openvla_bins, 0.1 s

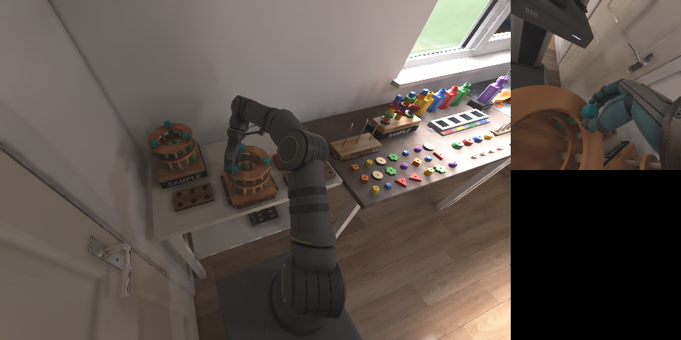R -77 -6 754, 0 65 76, -46 68 -57, 24, tips 13 20 104, 20 58 105, 6 56 105. Base. Camera 742, 0 -64 -76

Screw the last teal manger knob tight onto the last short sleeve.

128 128 128 128 143 146 55 128 129 128 128 128 128 128 128 128 128 128 128
